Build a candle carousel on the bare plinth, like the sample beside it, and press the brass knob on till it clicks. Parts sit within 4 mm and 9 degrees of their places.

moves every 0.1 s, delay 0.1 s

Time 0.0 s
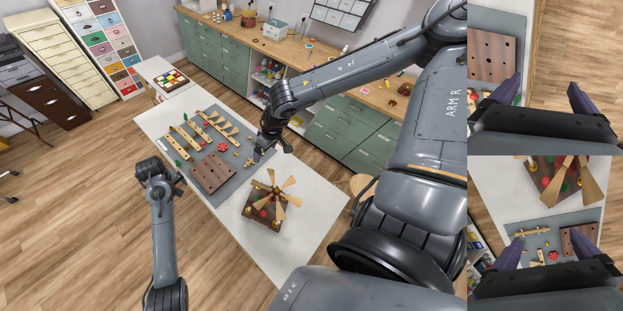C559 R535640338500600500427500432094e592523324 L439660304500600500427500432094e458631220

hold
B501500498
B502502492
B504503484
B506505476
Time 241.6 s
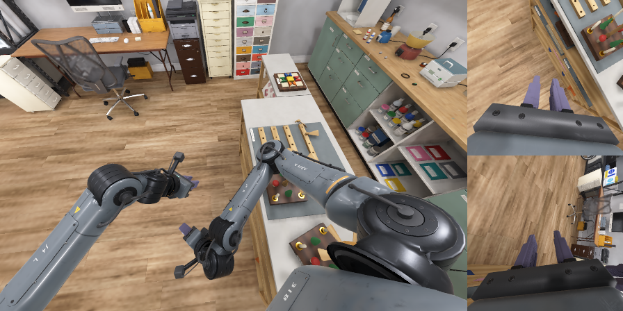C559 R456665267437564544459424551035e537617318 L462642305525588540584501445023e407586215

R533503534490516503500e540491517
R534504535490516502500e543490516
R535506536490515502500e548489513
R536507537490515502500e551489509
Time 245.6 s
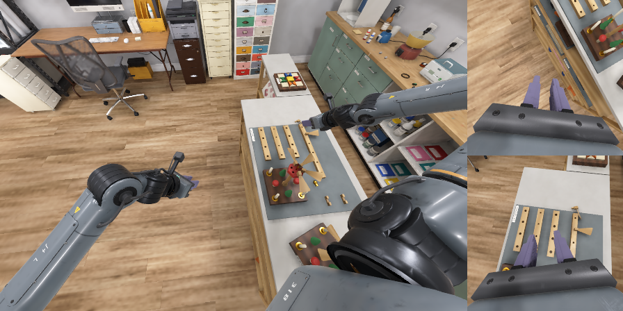C559 R594645384483577561592491537035e625530300 L462642305525588540584501445023e407586215

R540526527502508503500
R537532525502508503500
R533537523503508503500
R528542520503508503500
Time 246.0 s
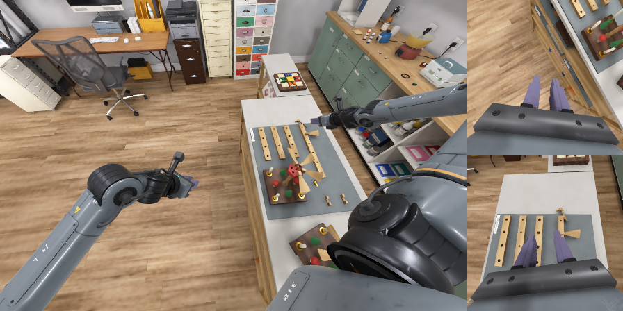C559 R612656396486575565596495526035e626542307 L462642305525588540584501445023e407586215

R523546516503508503500
R516547511503508502500
R510544507503507502500
R506534504502505502500
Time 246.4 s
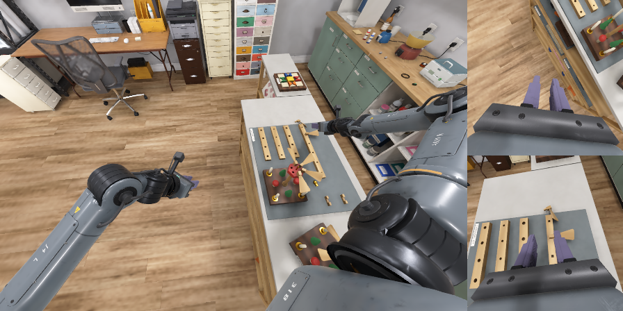C559 R622673403490572569599498516035e627563312 L462642305525588540584501445023e407586215

R503523502501504501500
R501512501
R500506500
hold
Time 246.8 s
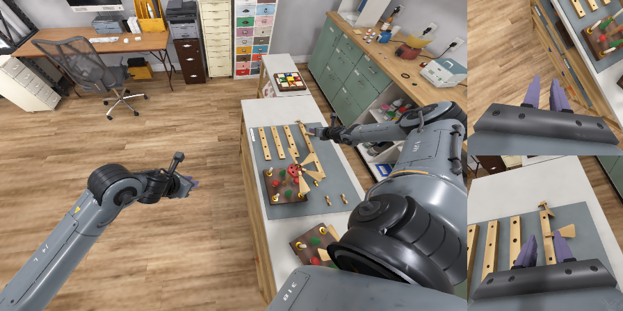C559 R624686405493570571600500509035e625574314 L462642305525588539584501445023e407586215

hold
hold
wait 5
R500507505
R500515510
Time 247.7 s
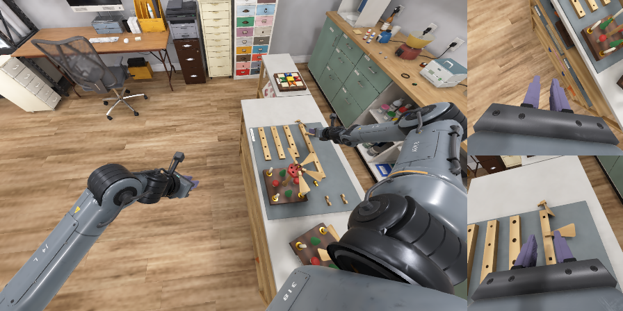C559 R624687405494570571600500509035e625575314 L462642305525588539584501445023e407586215

R499521512
R499522514501501501500
R499521514
R499519512
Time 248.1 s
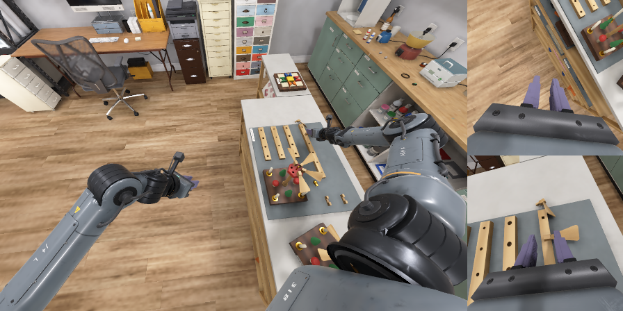C559 R624694409494570571600500509035e622586315 L462642305525588539584501445023e407586215

R499515509
R500511506
R500506504
R500503502
